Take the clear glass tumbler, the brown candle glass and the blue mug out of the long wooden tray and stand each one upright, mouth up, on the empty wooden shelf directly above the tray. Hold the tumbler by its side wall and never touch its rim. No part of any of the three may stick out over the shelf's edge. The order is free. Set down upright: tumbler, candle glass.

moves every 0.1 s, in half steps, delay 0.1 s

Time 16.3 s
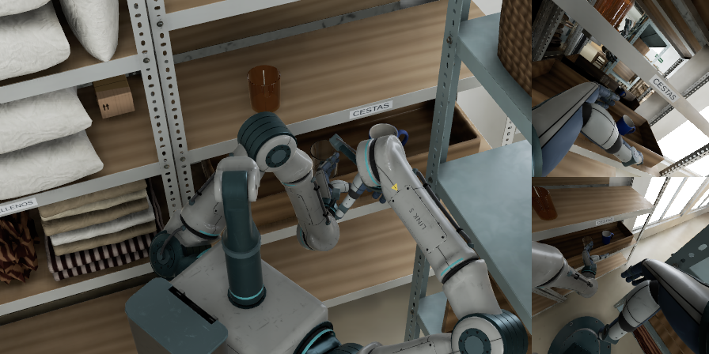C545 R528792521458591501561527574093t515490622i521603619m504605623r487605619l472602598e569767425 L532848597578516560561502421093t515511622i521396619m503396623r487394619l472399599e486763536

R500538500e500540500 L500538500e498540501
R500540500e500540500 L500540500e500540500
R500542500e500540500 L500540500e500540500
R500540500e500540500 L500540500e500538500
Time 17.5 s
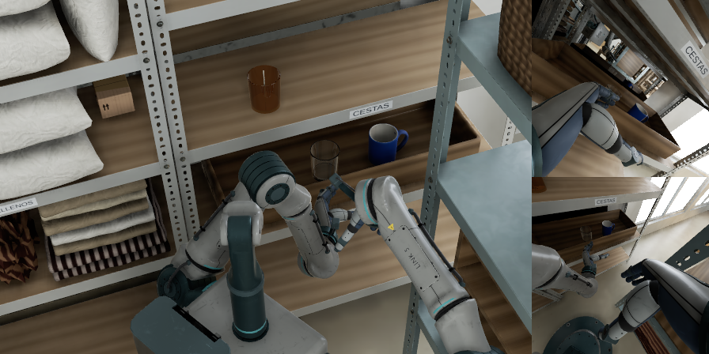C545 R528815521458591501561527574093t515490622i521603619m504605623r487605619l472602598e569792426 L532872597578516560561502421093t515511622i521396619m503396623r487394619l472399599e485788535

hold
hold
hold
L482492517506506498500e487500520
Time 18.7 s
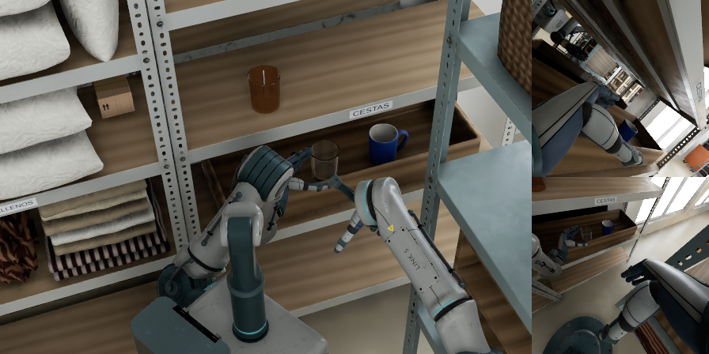C545 R528816521458591501561527574093t515490622i521603619m504605623r487605619l472602598e568793426 L511864618595504531530518406093t515511622i521396619m503396623r487394619l472399599e484793544

L453510564494520524500e485516537
L460524567489510528500e482512534
L468532565486500526500e486512526
L478534558487494522500
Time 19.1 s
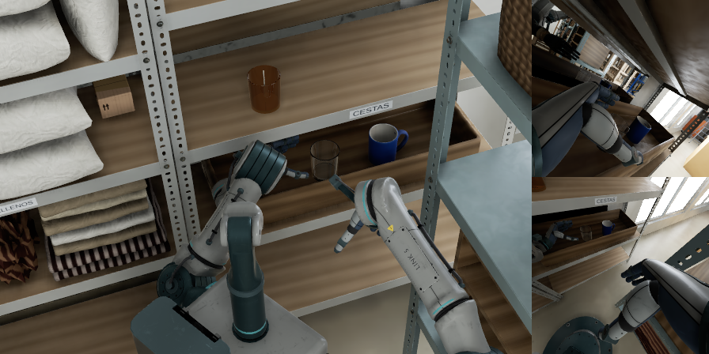C545 R528816521458591501561527574093t515490622i521603619m504605623r487605619l472602598e569793426 L502868632596522518514516402093t515511622i521396619m503396623r487394619l472399599e481797552

L487530543490492517500
L494518522494494510500
L498506507
hold
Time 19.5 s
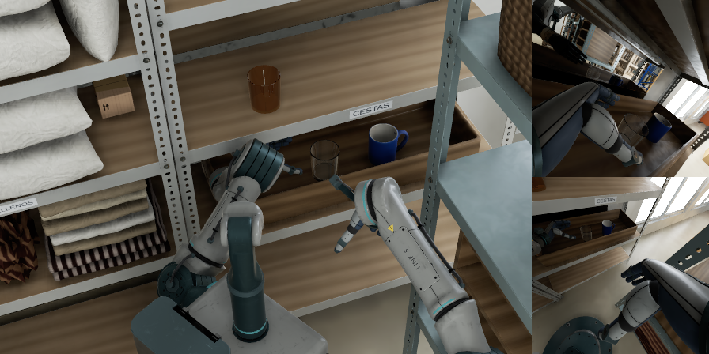C545 R528816521458591501561527574093t515490622i521603619m504605623r487605619l472602598e568793426 L499874639592533519516512402093t515511622i521396619m503396623r487394619l472399599e480799556

hold
L507516504499504511500
L513532511499506521500
L519546518499508527500
L523550523500506529500
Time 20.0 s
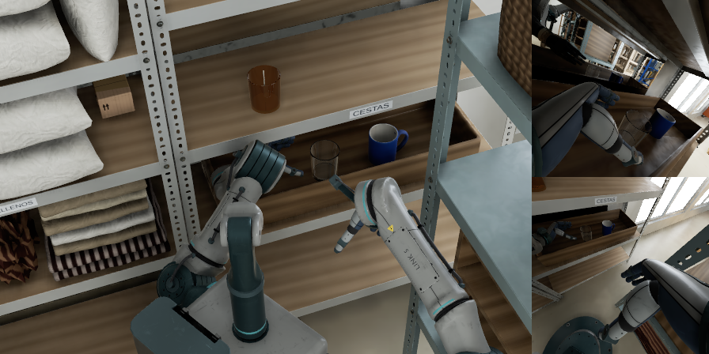C545 R528816521458591501561527574093t515490622i521603619m504605623r487605619l472602598e568793426 L500877640590540517513513402093t515511622i521396619m503396623r487394619l472399599e481801556

L526548526500504531500
L531544531504504532500e531534498
L537540538510506528500e530542502
L542536541510508522500
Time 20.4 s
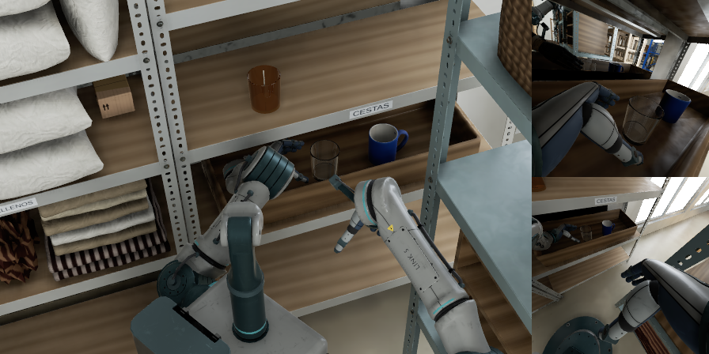C545 R528816521458591501561527574093t515490622i521603619m504605623r487605619l472602598e568793426 L505889646579560514505516401093t515511622i521396619m503396623r487394619l472399599e486807557

L535526530510514506500
L527518516505520488500
L516510506498520478500
L511506503493516473500
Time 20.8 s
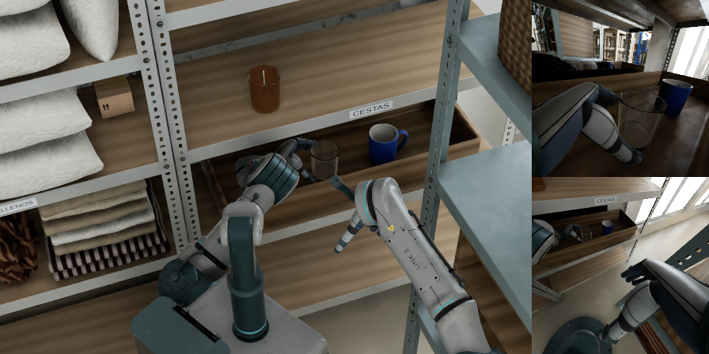C545 R528816521458591501561527574093t515490622i521603619m504605623r487605619l472602598e569793426 L513895653577563509494522403093t515511622i521396619m503396623r487394619l472399599e487816563

L507502502486514473500
L504500501483512474500
L504498501481510474500
L506498500481510476500
